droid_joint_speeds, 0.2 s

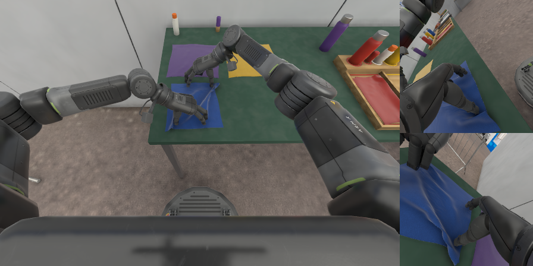R joints 78 8 -71 37 107 -69 -73, 609 0 819, 0 10 -99, -2 99 10, 89, tips 15 -4 125, 24 100 126, 6 100 125, -10 41 66, -22 39 60. L joints 76 42 -87 106 96 -46 -34, 412 39 820, 0 -11 -99, -2 99 -11, 92, tips 15 6 125, 23 -100 125, 6 -101 125, -10 -40 66, -21 -39 59. Torso joints 245. Base. Head 0 57. Camera 102 1 1314, 47 0 -88, 0 -100 0

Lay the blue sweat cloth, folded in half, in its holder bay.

[0.00, 0.03, 0.00, 0.03, 0.00, 0.00, 0.01, 0.01, 0.000, 0.000, 0.000, 0.000, 0.000, 0.000, 0.000, 0.000, 0.000, 0.000, 0.000, 0.000, 0.000, 0.000, 0.000, 0.00, 0.01, 0.00, 0.01, 0.01, 0.00, -0.01, 0.00, 0.000, 0.000, 0.000, 0.000, 0.000, 0.000, 0.000, 0.000, 0.000, 0.000, 0.000, 0.000, 0.000, 0.000, 0.000, 0.000, 0.000, 0.000, 0.00, 0.00, 0.00]
